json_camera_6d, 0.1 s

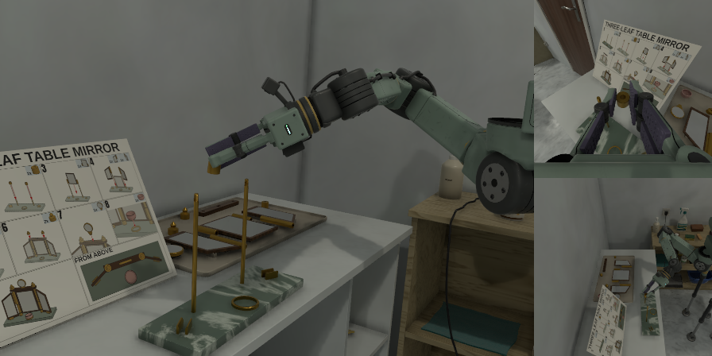R -79 -36 897, -91 42 2, -8 -22 97, 20. Base. Camera 428, 5 -98 -21
{"arm": {"position": [-0.079, -0.036, 0.897], "rotation": [-0.413, -0.879, -0.237, -0.085, -0.222, 0.971], "gripper": 0.020}, "base": [0.000, 0.000, 0.000]}

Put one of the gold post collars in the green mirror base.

{"arm": {"position": [-0.076, -0.025, 0.860], "rotation": [-0.476, -0.828, -0.297, -0.229, -0.209, 0.951], "gripper": 0.010}, "base": [0.000, 0.000, 0.000]}
